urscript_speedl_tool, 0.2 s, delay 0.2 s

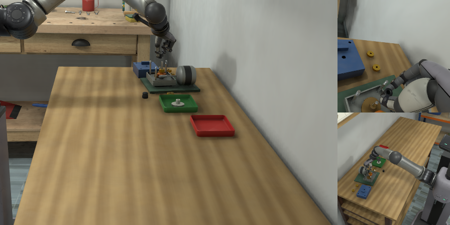R -11 431 1808, -21 96 20, 70 0 72, 3, tips 13 28 104, 13 49 106, 5 38 52, -8 35 48. Base. Camera 549, 1 34 94, 100 -4 0

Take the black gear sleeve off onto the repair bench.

speedl(in_tool([-0.104, -0.011, -0.090, -0.14, 0.01, 0.46]), a=5)
rq_move(255)
set_thumb([-0.002, -0.005, 0.005])
set_index([0.000, 0.005, 0.006])
set_middle([0.000, 0.000, 0.000])
set_ring([0.000, 0.005, 0.001])
set_base([0.000, 0.000, 0.00])
